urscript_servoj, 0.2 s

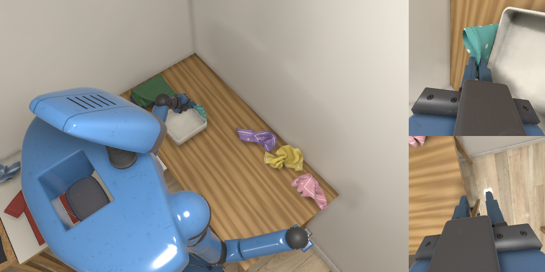R joints 34 6 118 13 -106 -26, 460 -411 960, 37 2 -93, -3 -100 -3, 34. L joints 38 1 108 26 -73 -127, 515 436 924, 70 1 -72, -72 0 -70, 9. Torso joints 713. Base. Camera -26 -515 2378, 28 44 -85, 80 -60 -5
servoj([0.5928, 0.1007, 2.0640, 0.2341, -1.8446, -0.4569]) # right
rq_move(163) # right
servoj([0.6661, 0.0160, 1.8895, 0.4611, -1.2808, -2.2226]) # left
rq_move(232) # left
set_torso([0.713])
set_base([0.000, 0.000, 0.0000])

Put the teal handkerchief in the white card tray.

servoj([0.7038, -0.0359, 1.8895, 0.5084, -1.2301, -2.2875]) # left
rq_move(241) # left
